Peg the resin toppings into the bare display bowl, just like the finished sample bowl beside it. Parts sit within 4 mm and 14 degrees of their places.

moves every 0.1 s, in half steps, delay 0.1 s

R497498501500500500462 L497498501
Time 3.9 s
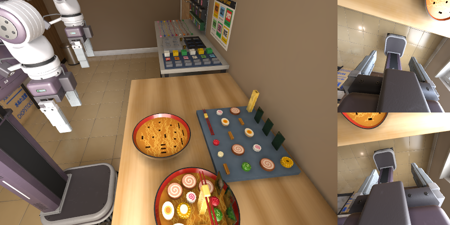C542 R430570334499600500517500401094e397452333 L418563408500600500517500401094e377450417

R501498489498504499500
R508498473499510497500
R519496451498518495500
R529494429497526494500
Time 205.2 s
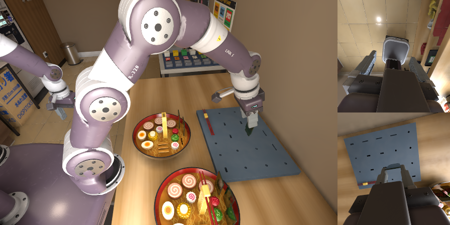C542 R564598355535594504511500401039e489509328 L390621387500600500600500491094e368513346

R389468497
R388470499
R388470499
R386472498
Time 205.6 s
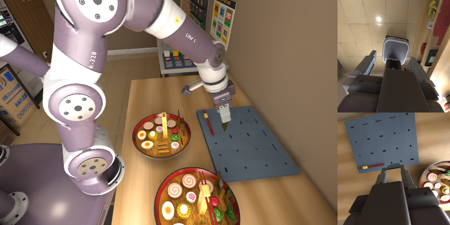C542 R537590355535594504511500401039e464499321 L390621387500600500600500491094e368513346

R388474499
R391478498
R402486498
R420498499
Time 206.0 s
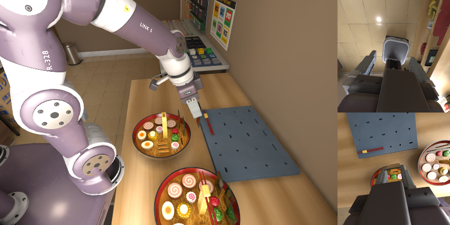C542 R514585355535594504511500401039e448497310 L390621387500600500600500491094e368513346

R454532500
R486568501
R499588502
R502588501e545508551
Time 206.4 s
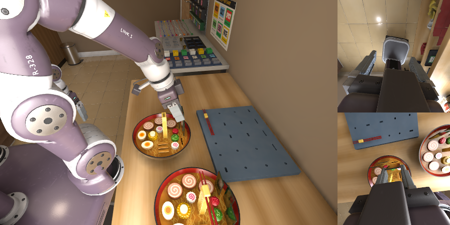C542 R506593354534594504511500401039e449497311 L389621387500600500600500491094e368513346

R498568499e537508544
R497542498e524508527
R497518498e511506513
R498504499e503502504
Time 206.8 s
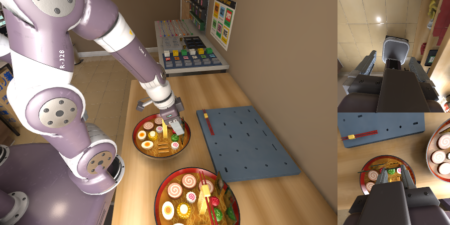C542 R506608355533594504511500401039e457499320 L390621387500600500600500491094e368513346

Re499500502
hold
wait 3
R501498498
hold
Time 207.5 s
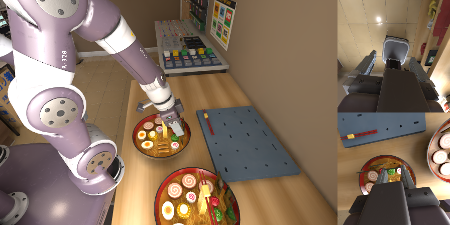C542 R506608355533594504511500401039e458499320 L390621387500600500600500491094e368513346

hold
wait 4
R497500501499500497500
R496504503500500496500
R495506502501500494500
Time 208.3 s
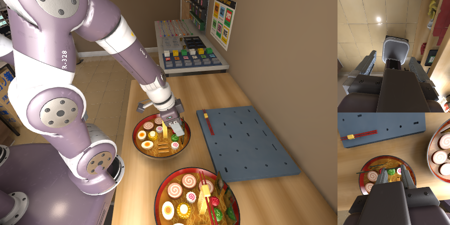C542 R506608355534594504511500401039e458500321 L390621387500600500600500491094e368513346

R496508500
R498508499
R500508500
R500510500
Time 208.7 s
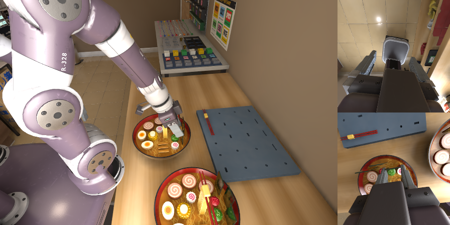C542 R505610355536593504511500401039e458501321 L390621387500600500600500491094e368513346

R498510499
R498508499
R498508499
R498506499
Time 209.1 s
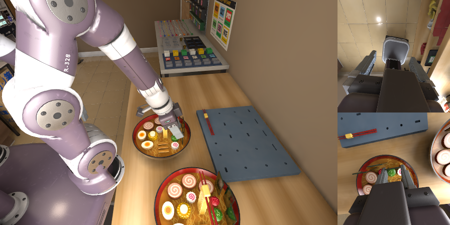C542 R505613355536593504511500401039e459502323 L390621387500600500600500491094e368513346

R500502500
hold
hold
R498500499500500500510
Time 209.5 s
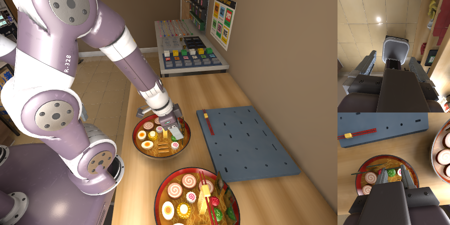C542 R505614355536593504511500401039e459502323 L390621387500600500600500491094e368513346

R498500499500500500507
hold
hold
R501496498
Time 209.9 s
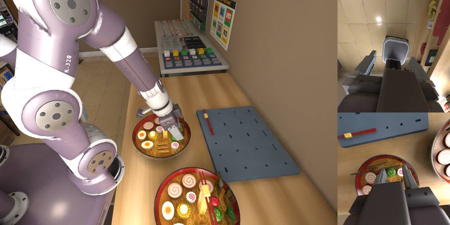C542 R505614355536593504511500401046e459502323 L390621387500600500600500491094e368513346

R501482498
R498460499
R501432503499496502500
R506414510499490502500
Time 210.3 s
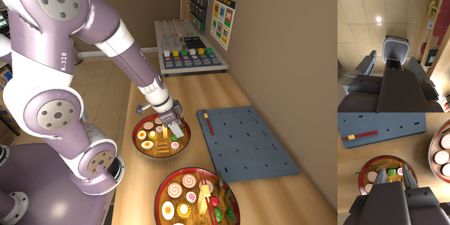C542 R505608355536593504512500401046e457500321 L390621387500600500600500491094e368513346

R513422521499480502500
R522442531499470502486
R527466538496464503500
R530484540496464503500
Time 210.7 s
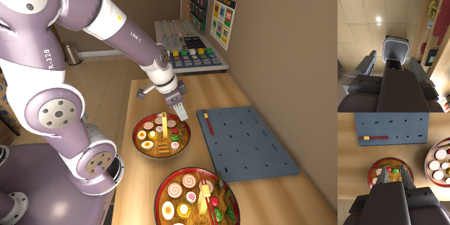C542 R510592362533594511532499405032e453497315 L390621387500600500600500491094e368513346

R530496540497464501500
R529502539500462500500
R529508539499462502500
R529512539497462501500
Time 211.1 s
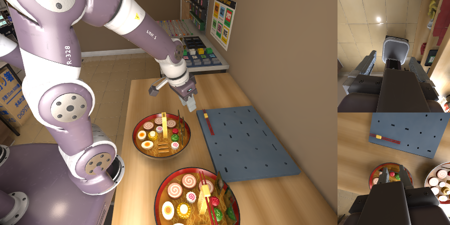C542 R517593371528594518557498418032e460498322 L390621387500600500600500491094e368513346

R529516539497462501500
R527518538500462500500
R527522538500462500500
R527526538499462502500
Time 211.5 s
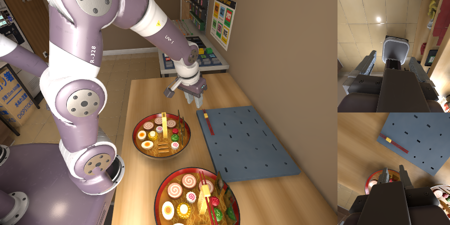C542 R523597379522595522576498435032e467500327 L390621387500600500600500491094e368513346

R525528537499462502500
R525530537498462499500
R526532535498464499500
R528534536499462502500
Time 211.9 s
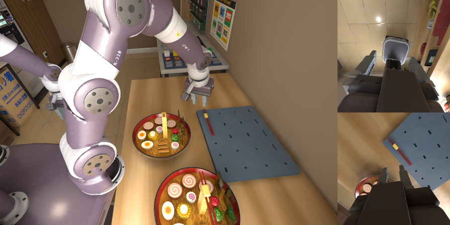C542 R529604387513596526591498459032e478506335 L390621387500600500600500491094e368513346

R525538537499462502500
R525542537500462500500
R526546535500464500500
R524550534497464501500
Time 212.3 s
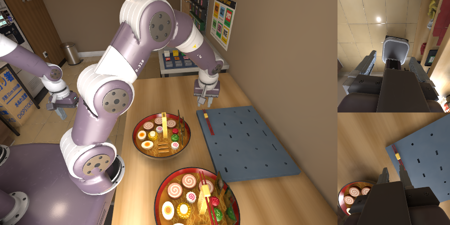C542 R535613396504596527599499487032e488515343 L390621387500600500600500491094e368513346

R522560531497466501500
R518568526500472500500
R510558515501484498500
R503538504
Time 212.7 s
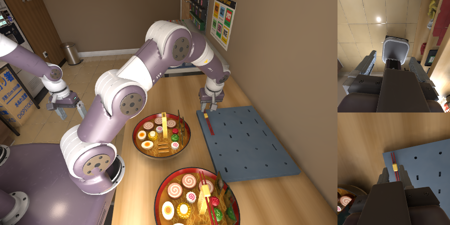C542 R540627403497597525600501510032e498529351 L390621387500600500600500491094e368513346

R498516499
hold
R497498498500500500500
hold
hold
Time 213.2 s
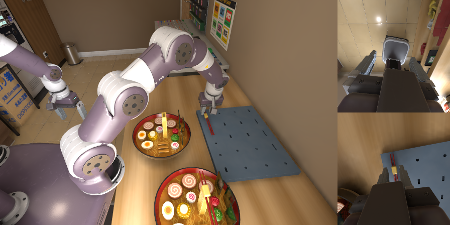C542 R540631403497597526599500511032e500532353 L390621387500600500600500491094e368513346

hold
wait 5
R497508496
R498520495
R500522496
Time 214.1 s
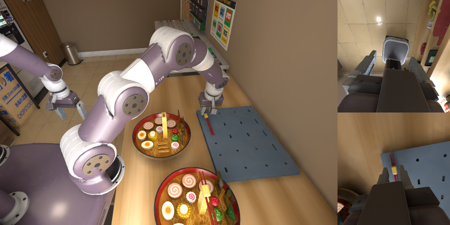C542 R540632403497597526599500511032e500533353 L390621387500600500600500491094e368513346

R499516497
R498508499
hold
hold
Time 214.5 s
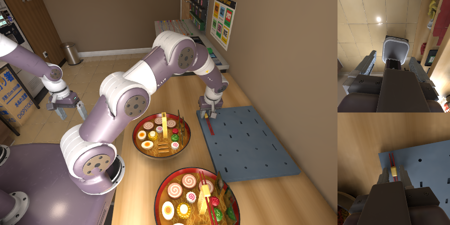C542 R540636402497597526599500511032e502535354 L390621387500600500600500491094e368513346

R498496499500500500468
hold
hold
hold
